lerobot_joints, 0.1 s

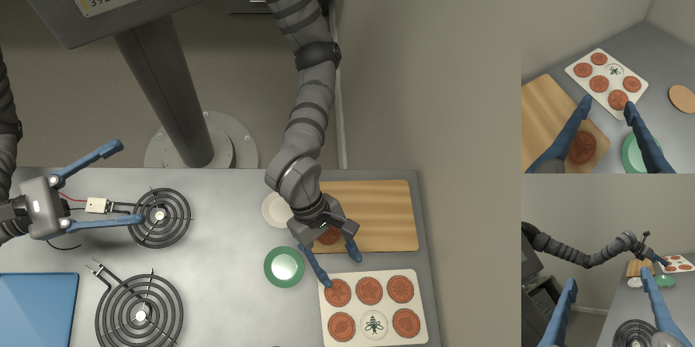R joints 4 24 8 118 -102 102 -80, 406 -136 228, 7 100 -7, 99 -8 -13, 124. L joints 37 17 -39 94 33 -100 -100, 692 167 63, 68 15 -72, 21 -98 0, 65. Camera 683 -4 826, -30 14 -94, 43 90 0
{"right_j1.pos": 4.1, "right_j2.pos": 24.3, "right_j3.pos": 8.4, "right_j4.pos": 118.3, "right_j5.pos": -101.8, "right_j6.pos": 101.6, "right_j7.pos": -80.4, "right_grip.pos": 100, "left_j1.pos": 36.6, "left_j2.pos": 17.0, "left_j3.pos": -39.2, "left_j4.pos": 93.7, "left_j5.pos": 32.8, "left_j6.pos": -99.8, "left_j7.pos": -99.6, "left_grip.pos": 53}

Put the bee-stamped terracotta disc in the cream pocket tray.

{"right_j1.pos": 4.1, "right_j2.pos": 24.3, "right_j3.pos": 8.3, "right_j4.pos": 118.2, "right_j5.pos": -101.8, "right_j6.pos": 101.6, "right_j7.pos": -80.4, "right_grip.pos": 100, "left_j1.pos": 29.0, "left_j2.pos": 20.7, "left_j3.pos": -36.6, "left_j4.pos": 106.4, "left_j5.pos": 34.4, "left_j6.pos": -107.5, "left_j7.pos": -95.4, "left_grip.pos": 53}
